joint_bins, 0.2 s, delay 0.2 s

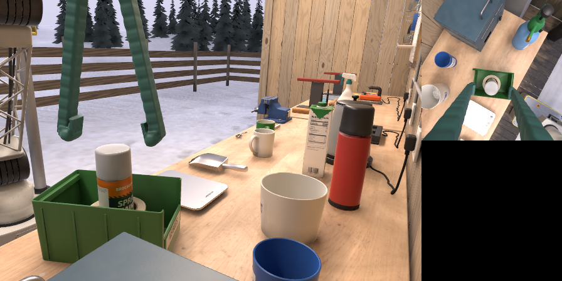R joints 13 30 49 0 101 54, 930 -206 233, 1 0 -100, -92 -39 -1, 134. Torso joints 169. Camera 1369 -593 385, -48 83 -28, 86 51 3

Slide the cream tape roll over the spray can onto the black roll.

128 118 141 128 125 128 180 128
